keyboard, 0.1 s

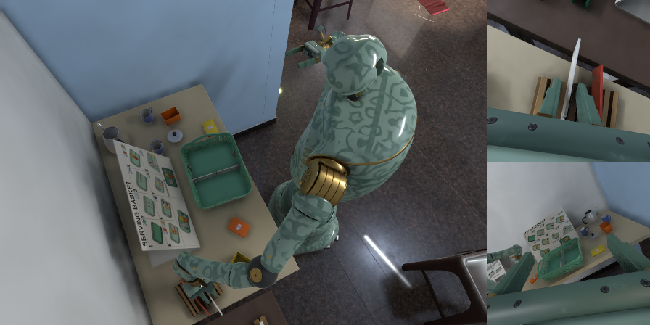R 215 979 967, -92 7 -38, -34 34 88, 110. L -123 1268 55, 34 82 -45, -79 0 -61, 24. Base. Camera 1310, 0 90 44, 100 0 0

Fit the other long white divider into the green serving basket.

L> x24
